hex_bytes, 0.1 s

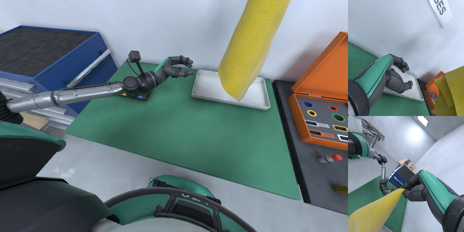R 177 -44 322, -44 90 3, -90 -44 5, 0, tips 15 47 123, 25 53 127, 5 37 120, -10 43 56, -22 42 51. L 47 266 390, 99 12 -2, -2 5 -100, 33, tips 15 -23 124, 23 -71 125, 6 -71 125, -10 -40 65, -22 -39 59. Base. Head 16 49. Camera 467, -3 83 55, 100 4 0

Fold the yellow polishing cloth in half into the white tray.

79B8457CF8067BB8B8FFB7F97F480580080080080080080080080080080080080082281281C8A785A8169AD800800800800800800800800800800800800800800800800800800800800
